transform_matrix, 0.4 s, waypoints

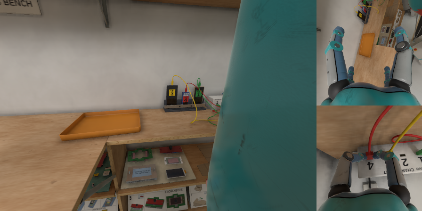R 50 -939 50, 41 -40 -82, 88 -4 47, 99, tips 0 -15 120, 18 0 122, 0 97 107, -98 0 106. L 342 42 443, 7 -83 -55, -100 -2 -9, 126, tips 0 73 123, 73 0 123, 0 -73 123, -73 0 123. Base. Head -57 20. Camera 125 -77 281, 51 -79 -34, -84 -54 0
right matrix: 0.216 0.884 0.414 0.050 0.917 -0.038 -0.396 -0.939 -0.334 0.466 -0.819 0.050; gripper: 0.099; thumb: 0.000 -0.015 0.120; index: 0.018 0.000 0.122; middle: 0.000 0.097 0.107; ring: -0.098 0.000 0.106
left matrix: -0.066 -0.996 0.065 0.342 -0.553 -0.018 -0.833 0.042 0.831 -0.091 -0.549 0.443; gripper: 0.126; thumb: 0.000 0.073 0.123; index: 0.073 0.000 0.123; middle: 0.000 -0.073 0.123; ring: -0.073 0.000 0.123
base: 0.000 0.000 0.000
head: -1.001 0.350

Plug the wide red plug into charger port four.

right matrix: 0.217 0.882 0.418 0.057 0.915 -0.035 -0.402 -0.945 -0.340 0.470 -0.815 0.051; gripper: 0.083; thumb: 0.000 -0.003 0.114; index: -0.003 0.000 0.110; middle: 0.000 0.098 0.106
left matrix: -0.066 -0.996 0.065 0.342 -0.554 -0.018 -0.833 0.041 0.830 -0.091 -0.550 0.443
